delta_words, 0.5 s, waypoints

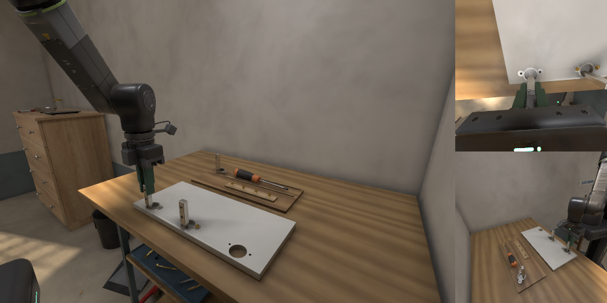R -213 244 495, 0 100 0, 80 0 -60, 16. Base. Camera 1120, 0 28 96, 100 1 0

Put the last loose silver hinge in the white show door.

R up 10 tipaway 0 open 14 B500500500
